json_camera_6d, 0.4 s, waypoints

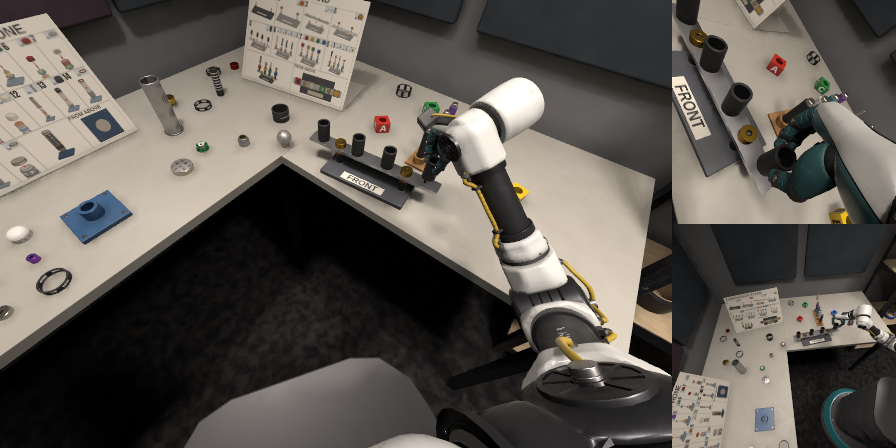R 215 -134 617, -4 57 82, -4 -82 57, 23, tips 14 26 124, 22 64 125, 6 65 125, -10 43 56, -22 42 51. Base. Head -18 48. Camera 542, 3 -58 -81
{"arm": {"position": [0.215, -0.134, 0.617], "rotation": [-0.999, 0.009, -0.051, -0.037, -0.821, 0.570], "gripper": 0.023, "thumb": [0.014, 0.026, 0.124], "index": [0.022, 0.064, 0.125], "middle": [0.006, 0.065, 0.125], "ring": [-0.010, 0.043, 0.056], "little": [-0.022, 0.042, 0.051]}, "base": [0.000, 0.000, 0.000], "head": [-0.315, 0.839]}

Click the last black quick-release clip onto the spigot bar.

{"arm": {"position": [0.214, -0.127, 0.627], "rotation": [-0.999, 0.009, -0.051, -0.037, -0.821, 0.570], "gripper": 0.008, "thumb": [0.017, 0.063, 0.109], "index": [0.020, 0.043, 0.117], "middle": [0.005, 0.046, 0.116], "ring": [-0.011, 0.042, 0.056], "little": [-0.022, 0.042, 0.051]}, "base": [0.000, 0.000, 0.000], "head": [-0.314, 0.839]}
